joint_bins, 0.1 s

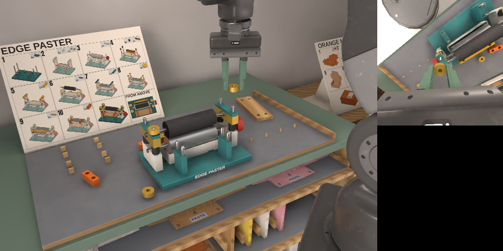R joints 24 25 99 0 57 -141, 407 -225 1015, 0 0 -100, 89 45 0, 25. Torso joints 486. Base. Camera 122 483 1319, 44 -76 -48, -87 -49 -4

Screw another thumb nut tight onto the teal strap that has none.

128 131 130 128 124 128 0 128 128 128 128
